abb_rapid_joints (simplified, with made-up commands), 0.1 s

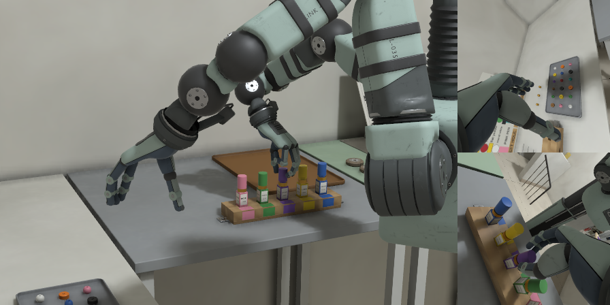R joints 118 22 -22 63 -69 -87 -123, 440 -375 900, 1 0 -100, -94 35 -1, 26, tips 13 20 105, 20 58 105, 5 59 105, -8 34 56. L joints 170 -13 -36 130 -34 -11 -11, 433 288 1053, 0 0 -100, -100 0 0, 81, tips 13 10 103, 18 -89 104, 3 -89 105, -11 -90 102. Torso joints 680. Base. Camera -79 1223 1444, 36 -89 -29, -92 -38 0
T_ROB_R: MoveAbsJ [117.7,21.6,-22.0,63.2,-69.3,-86.7,-123.2], v10, fine, tool0;
T_ROB_R: g_MoveTo 25.8;
T_ROB_R: Set_thumb [12.5,20.1,104.8];
T_ROB_R: Set_index [20.4,58.3,105.5];
T_ROB_R: Set_middle [5.4,58.8,105.2];
T_ROB_R: Set_ring [-8.2,34.0,55.7];
T_ROB_L: MoveAbsJ [169.9,-12.8,-35.8,129.5,-34.1,-11.0,-11.3], v10, fine, tool0;
T_ROB_L: g_MoveTo 80.6;
T_ROB_L: Set_thumb [12.6,10.3,103.3];
T_ROB_L: Set_index [17.7,-89.0,104.3];
T_ROB_L: Set_middle [3.4,-89.5,105.3];
T_ROB_L: Set_ring [-10.6,-90.1,102.1];
Set_torso [680.3];
Set_base [0.0,0.0,0.0];

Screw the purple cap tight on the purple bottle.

T_ROB_R: MoveAbsJ [117.1,21.8,-21.8,62.9,-69.0,-86.4,-123.1], v40, fine, tool0;
T_ROB_R: g_MoveTo 15.6;
T_ROB_R: Set_thumb [12.5,26.1,104.8];
T_ROB_R: Set_index [20.4,52.3,105.5];
T_ROB_R: Set_middle [5.4,53.8,105.2];
T_ROB_R: Set_ring [-7.9,34.0,55.3];
T_ROB_L: MoveAbsJ [170.0,-12.8,-35.8,129.5,-34.2,-11.0,-11.3], v10, fine, tool0;
